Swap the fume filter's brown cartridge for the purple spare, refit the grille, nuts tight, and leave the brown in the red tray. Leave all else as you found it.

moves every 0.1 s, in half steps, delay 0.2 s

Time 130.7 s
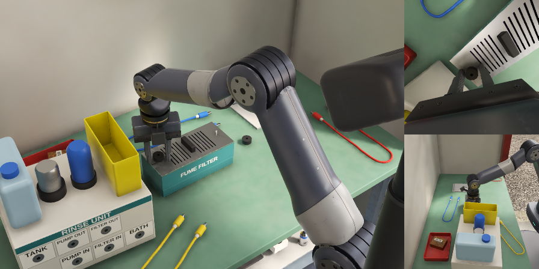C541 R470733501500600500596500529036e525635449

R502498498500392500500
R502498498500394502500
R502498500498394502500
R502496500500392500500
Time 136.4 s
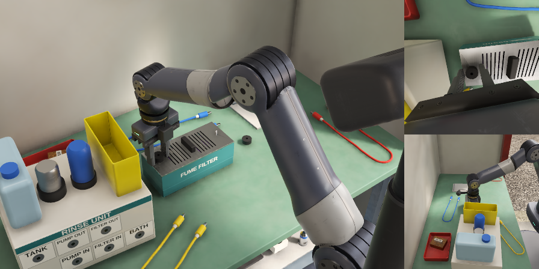C541 R470732501500600500562500578036e525635449

R502500500500394500500
R502498500500392500500
R502498500500392500500
R502498498498392500500
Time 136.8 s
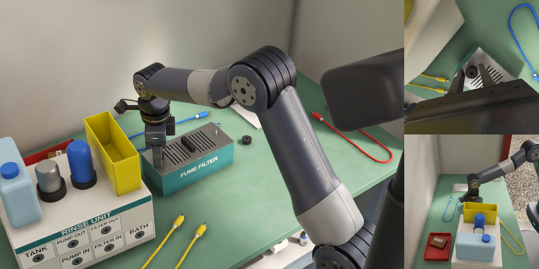C541 R470732501500600500485500599036e525635449

R502498498498392500500
R502498500500392502500
R502498500500394502500
R502498500500392502500
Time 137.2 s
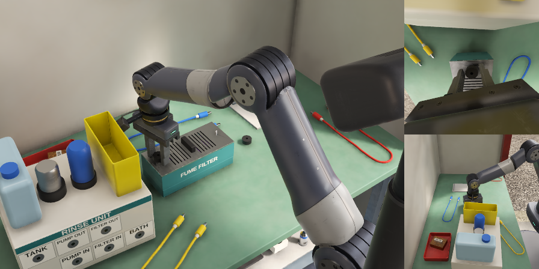C541 R470732501501600499418501557036e525635449

R502500500500392500500
R502500500500400500500
R500498498500438500500
R502498498500478502500
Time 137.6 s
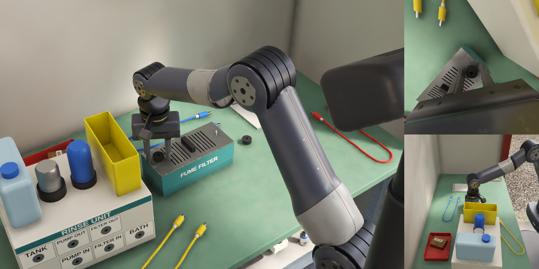C541 R470732501501600500402501479036e525635449

hold
R502498500
R502498500500500500464
hold
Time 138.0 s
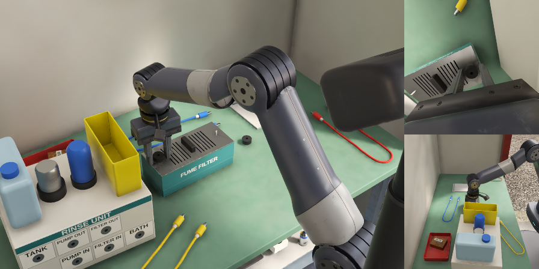C541 R470732501500600500412500453036e525635449

hold
hold
R502498500500508500500
R502498500500546500500
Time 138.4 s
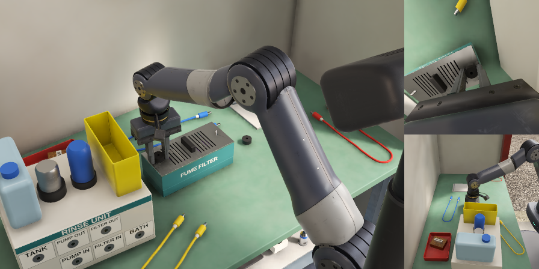C541 R470732501500600500412500453027e525635449

R502498500500586500500
R502498500500606498500
R502500498500608498500
R502500500500608498500
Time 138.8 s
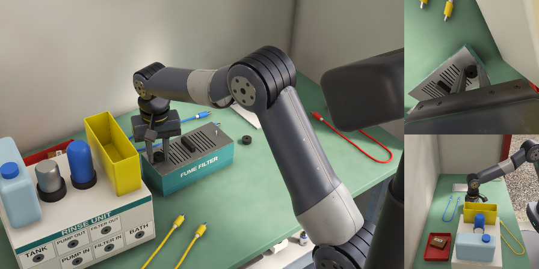C541 R470732501500600500401500485027e525635449

R502500500500608498500
R502500500500608498500
R502500500500608498500
R500500500500608498500
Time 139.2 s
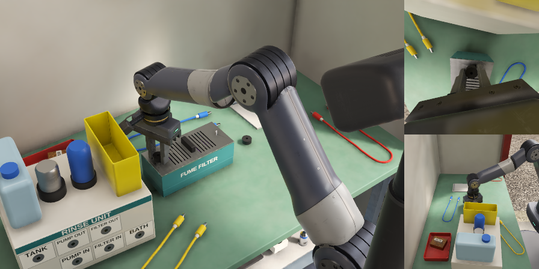C541 R470732501500600500421500561027e525635449

R500500500500608498500
R500500500500608498500
R500500500500608498500
R500500500500608500500
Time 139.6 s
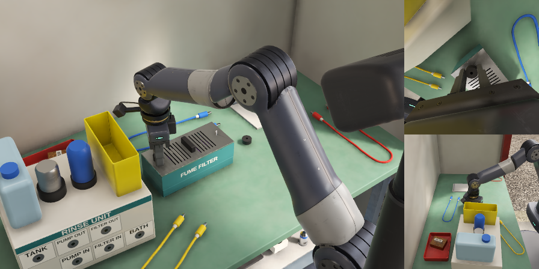C541 R471732501500600500490500599027e525635449

R500500500500610500500
R500500500500610500500
R500500500500608500500
R502500500500608500500
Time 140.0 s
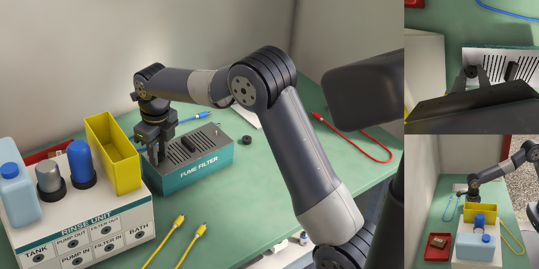C541 R470732501500600500566500575027e525635449

R502500500500598498500
R502500500500562498500
R502500500500524498500
hold
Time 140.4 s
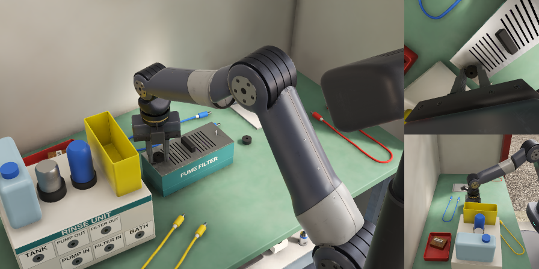C541 R470732501500600500600500507027e525635449

hold
R502500500500500498510
R502500500500500500509
hold
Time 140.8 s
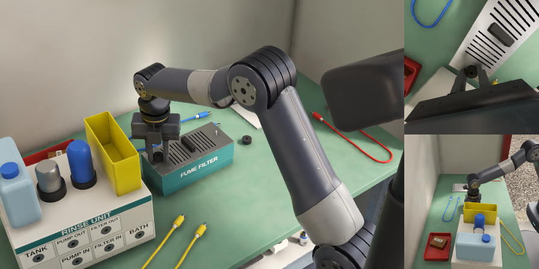C541 R470732501500600500600500496027e525635449

R502498500
R502498500502492498500
R502498500500454500500
R502498498500414500500
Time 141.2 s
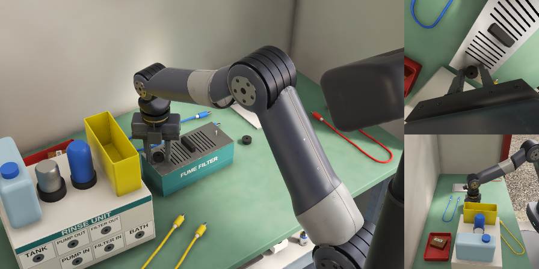C541 R470733501500600500600500496036e525635449

R502498500500396500500
R500498498500394500500
R502498498498392502500
R502498498498392502500
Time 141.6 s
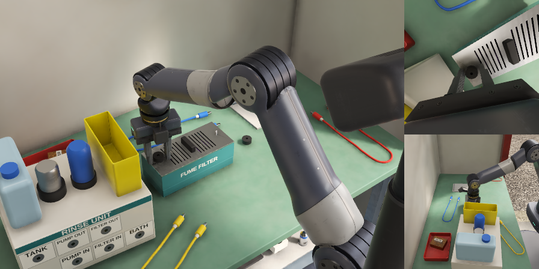C541 R470733501500600500588500548036e525635448

R502498500500392500500
R502500500500390500500
R502500500500392500500
R502498500500394502500
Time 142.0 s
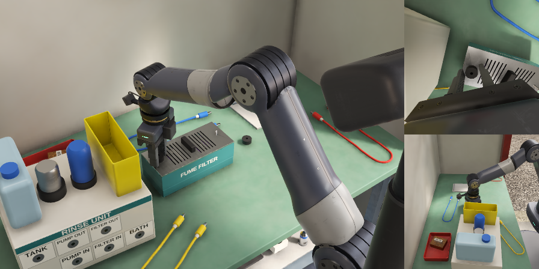C541 R470732501500600500526500597036e525635449

R502498498500392502500
R502498498500392500500
R502498500500392500500
R502498500500392500500
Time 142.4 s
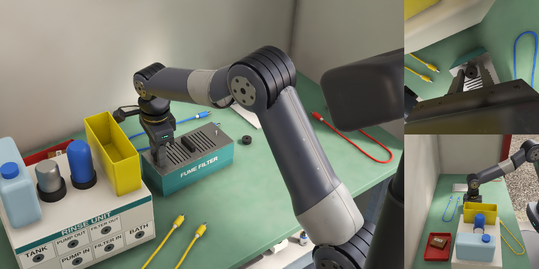C541 R470733501500600500448500585036e525635449

R502498500500390502500
R500498498500392502500
R502498500500392500500
R502498500500400500500
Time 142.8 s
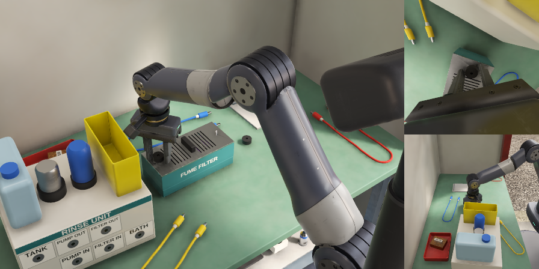C541 R470733501500600500402500520036e525635449

R502498498500436500500
R502498498500478500500
hold
hold
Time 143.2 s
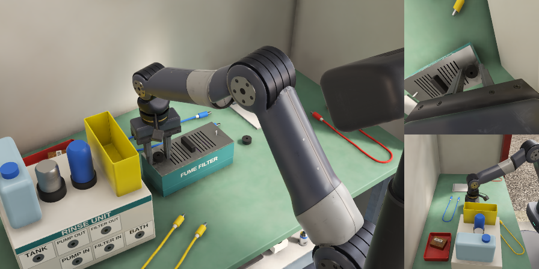C541 R470732501501600500411501454036e525635449

R502500500500502500464
hold
hold
hold
